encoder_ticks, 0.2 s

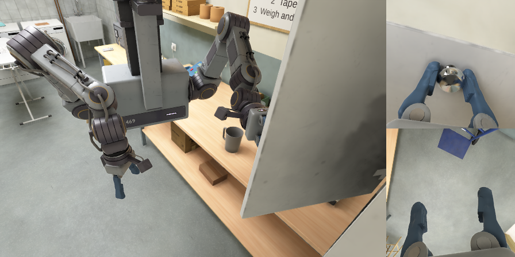R joints 157 16 35 113 34 -44 127, 365 -137 1332, 7 7 -99, 82 -57 2, 72. L joints 162 11 13 107 -6 31 72, 552 141 1534, 96 -26 1, 1 1 -100, 29. Torso joints 739. Base. Camera 789 -121 1820, -73 30 -61, 36 93 2
3839,2226,2446,3338,2435,1545,3490,72,3894,2173,2200,3263,1975,2401,2865,29,739,0,0,2048

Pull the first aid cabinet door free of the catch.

3839,2225,2447,3338,2435,1546,3490,72,3987,2278,2153,3387,1876,2366,2741,0,739,0,0,2048
